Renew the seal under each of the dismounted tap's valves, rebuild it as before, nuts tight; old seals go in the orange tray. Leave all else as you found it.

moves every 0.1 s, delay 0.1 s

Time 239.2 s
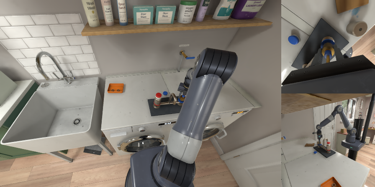C548 R580658374500600500584500446037e555545315

R500500500500552500500
R500500500500553500500
R501500499500553500500
R501500499500553500500
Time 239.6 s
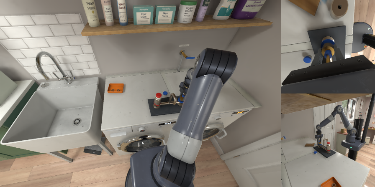C548 R580658374500600500521500402037e555545315

R501500499500554500500
R501500499500553500500
R500500499500552500500
R500500499500548500500
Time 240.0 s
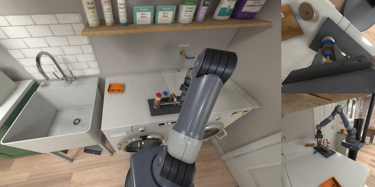C548 R580659374500600500444500417037e555545315

R500500499500542500500
R500500499500535500500
R500500499500529500500
R500500498500523500500
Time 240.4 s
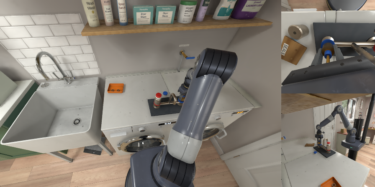C548 R580659374500600500408500462037e555545315

R500500498500517500500
R500500498500509500500
hold
hold
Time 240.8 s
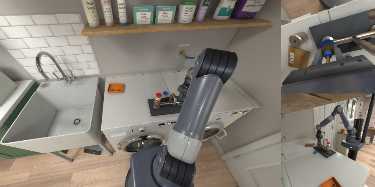C548 R580659374500600500402500482037e555545315

R500500498500507500500
R500500498500513500500
R500500498500515500500
R500500498500515500500
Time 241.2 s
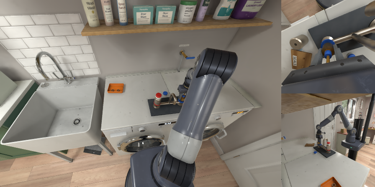C548 R580659374500600500400500494037e555545315

R500500498500510500500
hold
hold
R500500498500503500500
